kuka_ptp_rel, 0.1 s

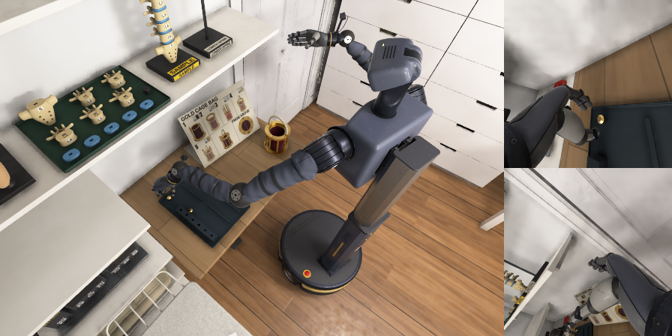R joints 48 43 -25 102 -89 43 -111, 601 -122 1340, 1 100 -4, 100 -1 -9, 96, tips 15 -12 123, 21 106 124, 4 106 125, -13 107 122, -28 104 102. L joints 27 50 -14 51 23 -53 34, 521 686 886, -13 11 -98, -69 -73 1, 44, tips 15 -17 125, 24 -76 125, 7 -76 125, -10 -40 66, -21 -39 59. Torso joints 827. Base. Camera -257 742 2058, 47 -33 -82, -57 -82 0

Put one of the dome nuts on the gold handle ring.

R: PTP_REL {A1 0.04, A2 -0.05, A3 -0.04, A4 -0.07, A5 -0.02, A6 0.01, A7 -0.02}
L: PTP_REL {A1 0.10, A2 -0.08, A3 -0.04, A4 -0.17, A5 -0.04, A6 0.07, A7 -0.04}
